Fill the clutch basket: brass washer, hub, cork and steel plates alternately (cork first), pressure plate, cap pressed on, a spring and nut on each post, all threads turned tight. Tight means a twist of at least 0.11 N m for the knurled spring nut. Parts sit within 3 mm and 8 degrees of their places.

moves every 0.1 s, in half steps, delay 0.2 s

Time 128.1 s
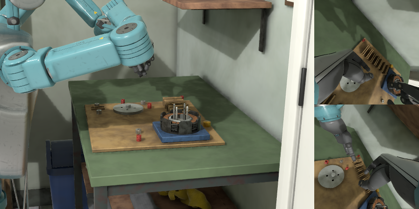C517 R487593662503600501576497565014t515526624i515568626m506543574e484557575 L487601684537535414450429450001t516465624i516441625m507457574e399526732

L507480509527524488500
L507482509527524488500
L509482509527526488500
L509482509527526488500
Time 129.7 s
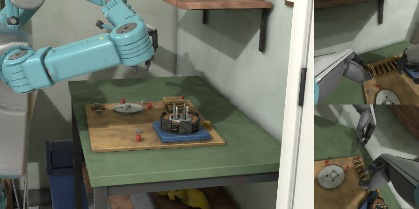C517 R486593663503600501576497565014t515526624i515568626m506543574e484557576 L491587694507587451403494476001t516465624i516441625m507457574e398531739

R466582549 L505484508525524488500
R472586547500502502500e505532562 L505484508525524488500
R479568534e504526542 L505484508527524488500
R488542521 L505484508527524488500
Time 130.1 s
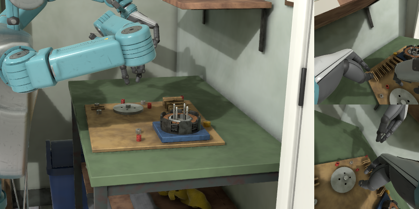C517 R479607673501600500577499564014t515526624i515568626m506543574e486561588 L492584696507594468400506495001t516465624i516441625m507457574e399534741

R495520508500500502500 L504484506527524488500
L505486508525524488500e505512508
R500500500500500500500 L503490508519520490500e501514512
L502494506513512493500e502508506
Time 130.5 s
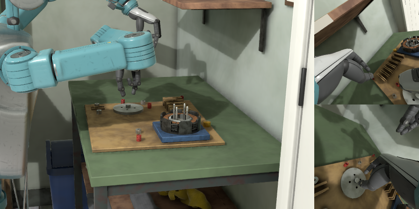C517 R475618678500600500577500563014t515526624i515568626m506543574e486566595 L494580699512598486402514515001t516465624i516441625m507457574e399534741

L500496500508506497500
L500500498502502500500
hold
hold
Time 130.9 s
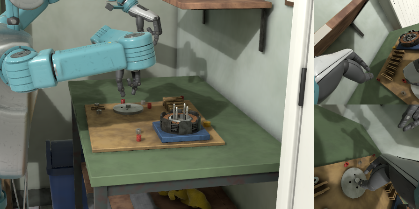C517 R475618678500600500577500563014t515526624i515568626m506543574e486566595 L494579700516599496405517527001t516465624i516441625m507457574e399536743

hold
R500520500
R498540500
R498544500
R500536500
